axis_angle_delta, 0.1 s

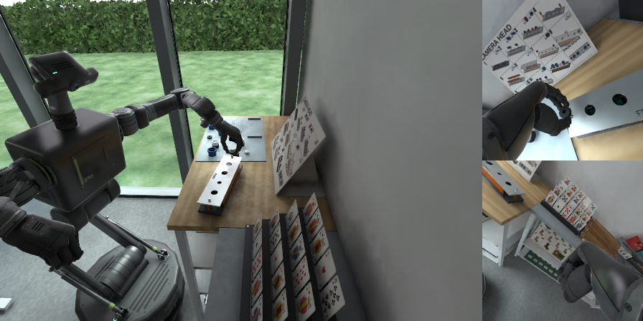R 343 -307 167, 0 0 -100, 94 33 0, 0, tips 21 44 80, 17 48 125, 6 43 74, -10 40 66, -22 39 59. L 478 355 91, 1 -1 -100, -96 -27 -1, 19, tips 15 -29 124, 25 -63 126, 6 -63 125, -10 -43 56, -22 -42 51. Base. Camera 837 -506 654, -29 78 -55, 94 33 -3

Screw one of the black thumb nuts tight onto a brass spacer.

right rotation: -0.23 -0.97 -0.06 0.1; thumb: 0.0 0.0 0.0; index: 0.0 0.0 0.0; middle: 0.0 0.0 0.0; ring: 0.0 0.0 0.0; little: 0.0 0.0 0.0
left position: -0.2 0.1 0.0; gripper: 0.4; thumb: 0.3 -2.2 -0.7; index: -0.3 1.3 -0.4; middle: 0.0 0.9 -0.3; ring: 0.0 0.0 0.0; little: 0.0 0.0 0.0
base: 0.0 0.0 0.0
